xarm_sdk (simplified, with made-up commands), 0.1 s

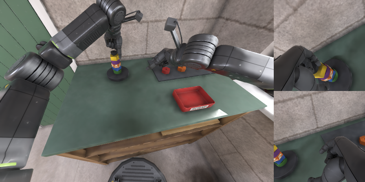R 557 -53 159, 26 66 -70, 93 -37 0, 44, tips 15 6 124, 15 87 125, 6 44 74, -10 40 66, -21 39 60. L 650 120 164, 0 0 -100, -93 -37 0, 29, tips 15 -15 124, 15 -75 125, 6 -43 74, -10 -40 66, -21 -40 59. Base. Head 2 39. Camera 161 1 403, 66 3 -75, 3 -100 -1
right.set_servo_cartesian([557.1, -53.3, 159.1, -179.7, -45.3, 68.3])
right.set_gripper_position(392)
right.move_thumb(15.4, 6.2, 124.3)
right.move_index(14.8, 86.9, 125.1)
right.move_middle(6.0, 43.9, 74.4)
right.move_ring(-9.6, 40.1, 66.3)
right.move_little(-21.4, 38.9, 59.9)
left.set_servo_cartesian([650.2, 120.5, 164.3, 179.9, 0.1, -68.0])
left.set_gripper_position(260)
left.move_thumb(14.7, -14.9, 124.3)
left.move_index(15.4, -75.2, 125.4)
left.move_middle(6.3, -43.3, 73.8)
left.move_ring(-9.9, -40.0, 65.8)
left.move_little(-21.1, -39.5, 59.4)
base.move(0.0, 0.0, 0.0)
head.move(1.9, 39.0)

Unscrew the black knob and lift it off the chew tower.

right.set_servo_cartesian([557.0, -53.7, 159.3, -179.8, -45.2, 68.3])
right.set_gripper_position(395)
right.move_thumb(15.4, 6.1, 124.3)
right.move_index(15.3, 87.8, 125.0)
right.move_middle(6.0, 44.0, 74.4)
right.move_ring(-9.7, 39.5, 65.8)
right.move_little(-21.4, 38.8, 59.5)
left.set_servo_cartesian([657.9, 140.3, 164.1, 180.1, 0.0, -67.9])
left.set_gripper_position(274)
left.move_thumb(14.9, -14.6, 124.3)
left.move_index(14.6, -78.6, 125.0)
left.move_middle(6.3, -43.3, 73.9)
left.move_ring(-9.9, -40.0, 65.0)
left.move_little(-21.6, -39.6, 58.9)
base.move(-0.1, 0.1, 0.0)
